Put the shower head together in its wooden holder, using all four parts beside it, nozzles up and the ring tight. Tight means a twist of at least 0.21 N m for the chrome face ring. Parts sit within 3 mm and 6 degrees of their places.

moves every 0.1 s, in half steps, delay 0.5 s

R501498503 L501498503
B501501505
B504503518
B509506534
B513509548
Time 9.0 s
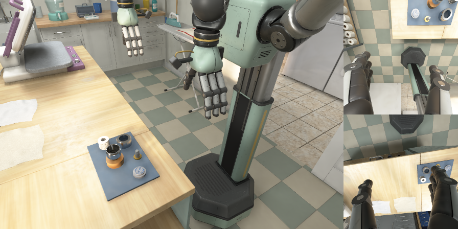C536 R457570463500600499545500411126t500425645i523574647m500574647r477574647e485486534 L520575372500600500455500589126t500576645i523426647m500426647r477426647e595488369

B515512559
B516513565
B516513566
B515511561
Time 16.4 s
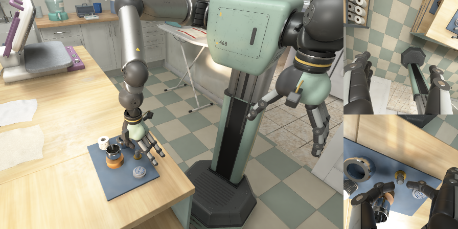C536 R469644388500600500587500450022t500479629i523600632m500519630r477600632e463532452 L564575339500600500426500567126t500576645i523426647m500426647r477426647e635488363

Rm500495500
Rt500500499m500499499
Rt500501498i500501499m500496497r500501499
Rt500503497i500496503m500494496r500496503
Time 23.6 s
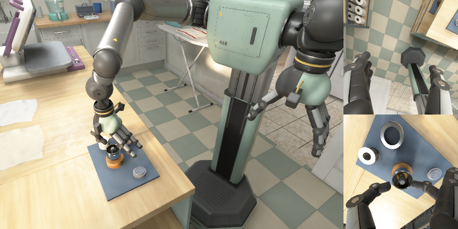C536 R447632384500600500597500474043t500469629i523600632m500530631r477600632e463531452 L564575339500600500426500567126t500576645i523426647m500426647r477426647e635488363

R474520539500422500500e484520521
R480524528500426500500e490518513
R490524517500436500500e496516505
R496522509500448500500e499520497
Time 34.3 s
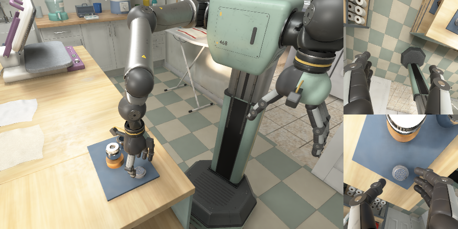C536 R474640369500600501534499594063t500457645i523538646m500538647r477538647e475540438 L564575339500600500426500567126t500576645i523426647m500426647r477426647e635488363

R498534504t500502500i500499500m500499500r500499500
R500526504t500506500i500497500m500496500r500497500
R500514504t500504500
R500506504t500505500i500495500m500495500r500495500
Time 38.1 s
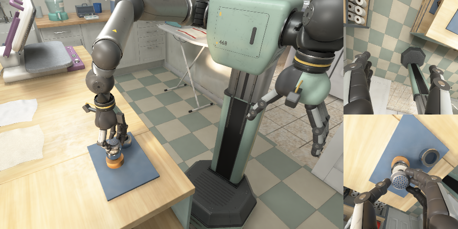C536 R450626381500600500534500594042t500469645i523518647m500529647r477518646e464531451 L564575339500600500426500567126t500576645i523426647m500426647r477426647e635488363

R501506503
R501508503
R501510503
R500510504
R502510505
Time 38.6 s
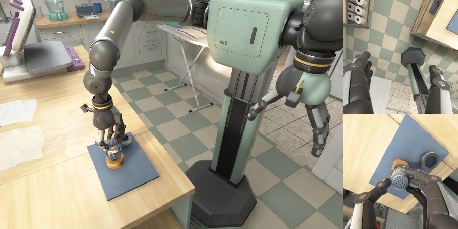C536 R448627382500600500534500594042t500469645i523518647m500529647r477518646e463532451 L564575339500600500426500567126t500576645i523426647m500426647r477426647e635488363

hold
R500498504
R501498503
hold
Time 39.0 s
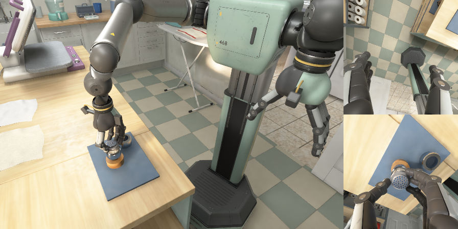C536 R448629382500600500534499594042t500469645i523518647m500529647r477518646e463533451 L564575339500600500426500567126t500576645i523426647m500426647r477426647e635488363

hold
hold
hold
R501500503t500509498i500495499m500495499r500496499
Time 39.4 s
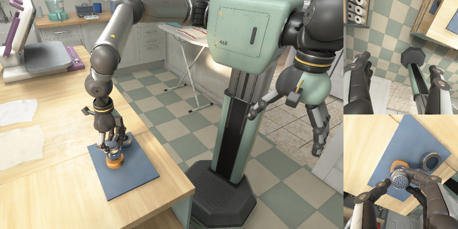C536 R448630382500600500534500594042t500469645i523518646m500529647r477518646e463533451 L564575339500600500426500567126t500576645i523426647m500426647r477426647e635488363

Rt500503500i500498500m500498500r500498500
Rt500499500i500501500m500501500r500501500
hold
Rt500499500i500501500m500501500r500501500
Ri500501500m500501500r500501500
Rt500498500i500503500m500503500r500503500
Rt500493500i500509500m500506500r500509500
Rt500490500i500517500m500509500r500516500
Rt500488500i500518500m500511500r500519500 Li500498499r500498499
Rt500493500m500507500r500513500 Li500490495r500490495
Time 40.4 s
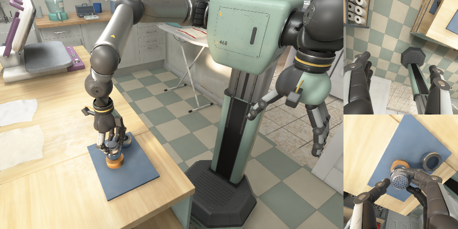C536 R449630382500600500534499594046t500467645i523520647m500530647r477519646e463534451 L564575339500600500426500567126t500576645i523426647m500426647r477426647e635488363

Rt500497500m500503500 Li500486493r500486493
Rm500499500 Li500480489r500480489
Rt500502500 Li500485491r500485491
Rr500501500 Li500487491r500487491
Li500491493r500491493
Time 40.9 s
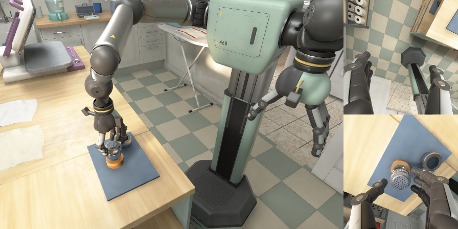C536 R449630382500600500534500594065t500457645i523536647m500540647r477536647e463534451 L564575339500600500426500567126t500576645i523425646m500426647r477425646e635488363

hold
Rt500500499i500501500m500501500r500501500
R500492504t500497500i500504500m500503500r500504500
R501480507
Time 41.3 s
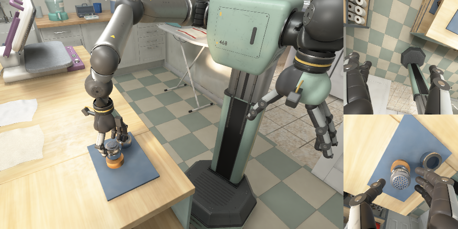C536 R449630382500600500534500594067t500456645i523540647m500541647r477540647e463534451 L564575339500600500426500567126t500576645i523406636m500426647r477406636e635488363

R503464519500504500500m500503500
R505452537500512500500
R508456565500516500500e467460562
R513478592500520500500e458466582
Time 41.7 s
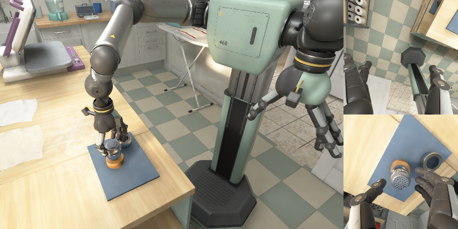C536 R448629382500600500534500594067t500457645i523541647m500542647r477541647e463533451 L564575339500600500426500567126t500576645i523398630m500426647r477398630e635488363

R514512594500522500500e458496578
R511546577500522500500e466522559
R506562549501520498500
R504562524501514498500
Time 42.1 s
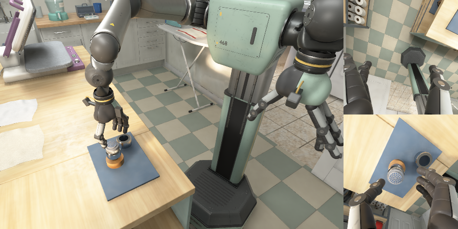C536 R449622387500600500539500592071t500455645i523544647m500544647r477544647e460529456 L564575339500600500426500567126t500576645i523398630m500426647r477398630e635488363

R503548508500508500500
R503532503
R503516503
R502504505500500500500
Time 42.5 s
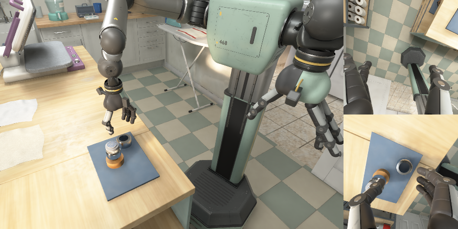C536 R452627405500600500554500584072t500455645i523544647m500544647r477544647e451527473 L564575340500600500426500567126t500576645i523398630m500426647r477398630e635488363

hold
hold
hold
R502506501t500501500i500499500r500499500
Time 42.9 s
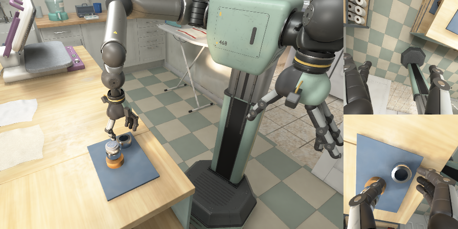C536 R452636406500600500558500581072t500455645i523544647m500544647r477544647e450533474 L564575339500600500426500567126t500576645i523398630m500426647r477398630e635488363

R502514501t500506500i500497500m500497500r500497500
R501524503t500501500i500499500m500500499r500499500
R501530503t500506500i500497500m500497500r500497500
R501528503t500498500i500501500m500499500r500501500
R503524503t500501500i500498500m500498500r500498500
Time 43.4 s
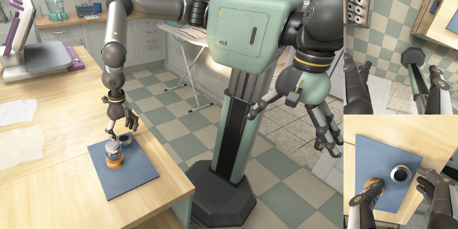C536 R452637407500600500559500581072t500455645i523544647m500544647r477544647e450534474 L564575339500600500426500567126t500576645i523398630m500426647r477398630e635488363

R501516503t500504500i500495500m500496500r500495500
R501508503m500495500
R502502501t500505500i500495500m500495500r500495500
Rt500505500i500495500m500495500r500495500
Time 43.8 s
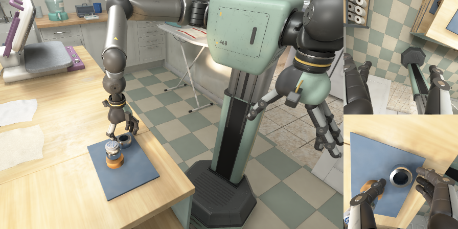C536 R452642406500600500558500581067t500458645i523542647m500543646r477542647e450537473 L564575339500600500426500567126t500576645i523398630m500426647r477398630e635488363

Rt500505500i500495500m500495500r500495500
Rt500500499i500495500m500499500r500495500
Ri500495500m500501500r500495500
Ri500495500r500495500
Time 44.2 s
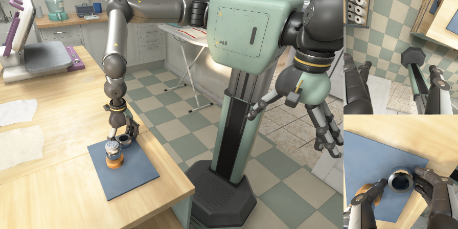C536 R452646407500600500558500581061t500460645i523538647m500539647r477538647e450539472 L564575339500600500426500567126t500576645i523398630m500426647r477398630e635488363

Ri500495500r500495500
Ri500495500r500495500
Ri500499500r500495500
Rr500495500
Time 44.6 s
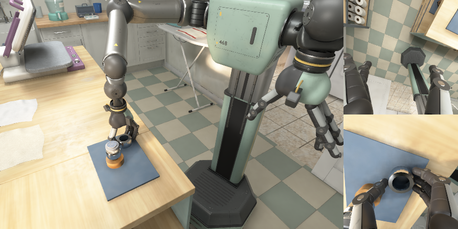C536 R452646406500600500558500581056t500463645i523533647m500537647r477533647e450539472 L564575339500600500426500567126t500576645i523398630m500426647r477398630e635488363

Rt500507500i500496499m500497500r500497499
Rt500515498i500492498m500493499r500495498
Rt500520496i500490497m500490498r500492497
Rr500491498
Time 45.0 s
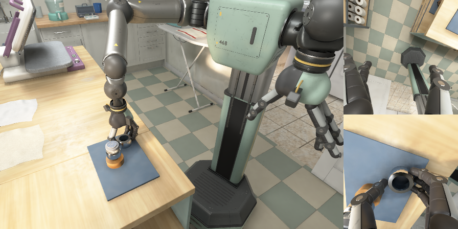C536 R452646406500600500558500581059t500461645i523528647m500538647r477527647e450539472 L564575339500600500426500567126t500576645i523398630m500426647r477398630e635488363

Rt500519496i500488498m500490499r500489498 L501498503500498500500t500498500m500502500
R501490503 L504502500504488502500t500495500m500505500
R501478503 L510506498506474505500t500492500m500508500
R501462503 L518510495512454508500t500490500m500510500
R502448501 L525512494516436507500t500490500m500510500e534528487
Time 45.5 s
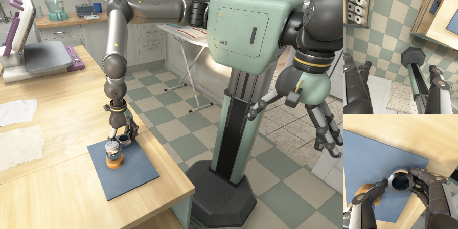C536 R452646406500600500558500581054t500464645i523527646m500535646r477526646e450539472 L564575339500600500426500567126t500576645i523398630m500426647r477398630e635488363

R502430496 L530518496523420508500t500491500m500511500e544534489
R500416489 L530520501529408509500t500493500m500511500e559552487
R497414472 L530522507532402506500t500494500m500511500e567570484
R493422453500498500500 L527522508535402505500t500494499m500504500e567568493
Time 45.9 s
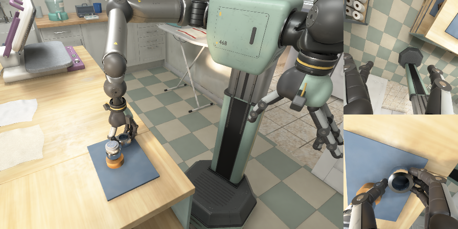C536 R452644407500600500558500581054t500464645i523527647m500535647r477526647e450538472 L564576339498600502419497559121t500571645i523398630m500431647r477398630e637490362

R490450434500488500500 L522524510538404504500t500493499m500504500e565566501
R489478423500474500500 L518522513541404501500m500500499
R489496431502458501500 L513522515546406501500t500495501i500501500m500515500r500501500
R492502446500442500500 L510524516548408500500t500502500i500499499m500501500r500499499
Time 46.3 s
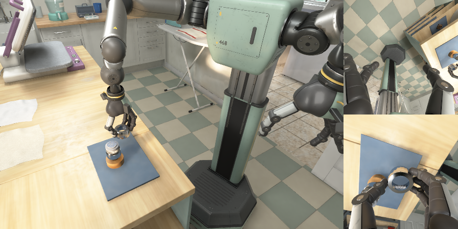C536 R452630405500600500559500581054t500464645i523527647m500535647r477526647e450530474 L570580338486598515401486503097t500560646i523398630m500445647r477398630e648499360

R494504464498424499500e537492453 L507524519551408499500t500499500
R497504483498412499500 L501522522554410498500t500497500m500501500
R497502497498406499500e517492481 L495522522560412499500t500497500i500496497m500497500r500496497
R499500502498406499500e508498493 L488522521564416500500m500498500e524610529
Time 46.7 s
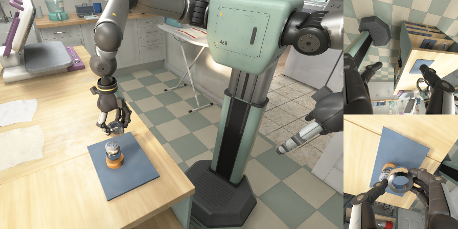C536 R450618391500600500550500587053t500464645i523527647m500535647r477526647e457525462 L575585340467591525428493431084t500553645i523398630m500451647r477398630e664516360

R498500504498406499500e502504495 L481524518568420500500i500499498r500499499
R500500504500408500500 L475526517571424499500
R500498504500408500500e504502495 L463526518575426499500
R501496503498408499500 L454526519579432501500i500499500
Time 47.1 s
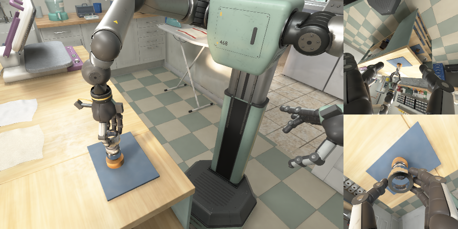C536 R449620382501600501498499600053t500464645i523527647m500535647r477526647e465523452 L576591343447580529489527404080t500552645i523400631m500454647r477400631e677542363

R500498504498420499500 L443528520582436502500i500501501
R500498504500432500500 L429528521586440504500i500500501
R500498504500450500500 L413528522591448504500e453590516
R501498503500466500500 L400530523592456505500e433594511
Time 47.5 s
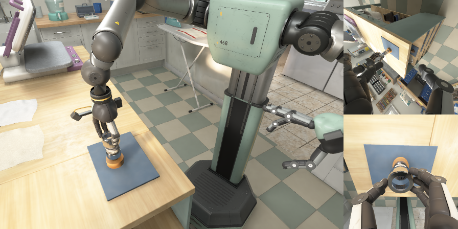C536 R449620382500600501432500574053t500464645i523527647m500535647r477526647e466522451 L571596346429565527540569441080t500550645i523398629m500453647r477397629e681565371

R499498502500482500500 L389530522588466505500e416592506
L384528522580476503500e403586502
L381526525572486502500e392578497
L381524525562492499500e385564496
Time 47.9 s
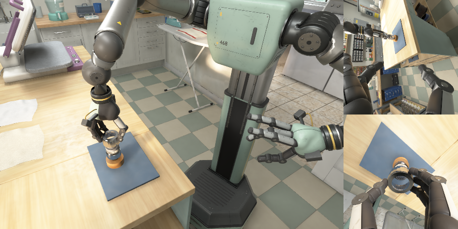C536 R449620382500600500401500516053t500464645i523527647m500535647r477526647e467519451 L556604350414545523550583526080t500550645i523398629m500452647r477398629e675589378

L380526527554498498500
L384526529545502498500
L385532531538506498500
L386536534530508496500
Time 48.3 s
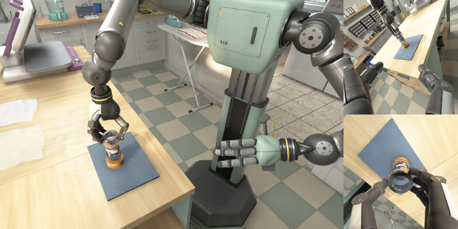C536 R449620382500600500400500505053t500464645i523527647m500535647r477526647e468519451 L534610354407528525537553577080t500550645i523397629m500452647r477398629e661603379

L389538536517508497500
L392544539507506499500
L401548539
L406548539
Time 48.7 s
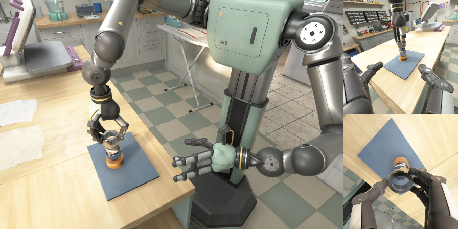C536 R449620382500600500400500505053t500464645i523527647m500535647r477526647e468519451 L508616359407516532535516592080t500550645i523397629m500452647r477398629e636615378

L415546536
L425540534
L436532530
L446524526
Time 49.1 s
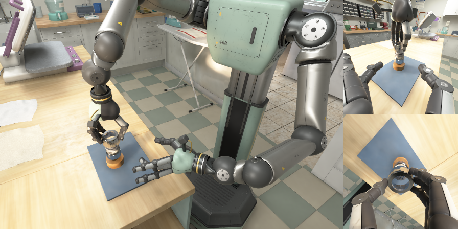C536 R449620382500600500400500505053t500464645i523527647m500535647r477526647e467518451 L483625367409511541541500591080t500550645i523397629m500452647r477398629e612617378

L455518521
L464512517
L476506515
L484502510
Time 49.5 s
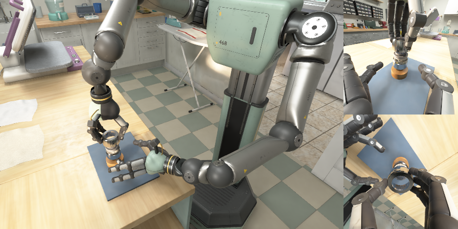C536 R449620382500600500400500505053t500464645i523527647m500535647r477526647e467518451 L464635375410512541541500591080t500550645i523397629m500452647r477398629e595615381

hold
L499498502
hold
hold
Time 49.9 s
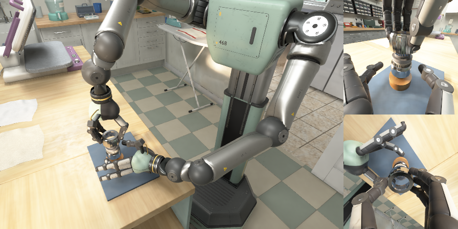C536 R449620382500600500400500505053t500464645i523527647m500535647r477526647e467518451 L453640380409512541541500591080t500550645i523397629m500452647r477398629e584612383

hold
hold
L505496502
R504500502
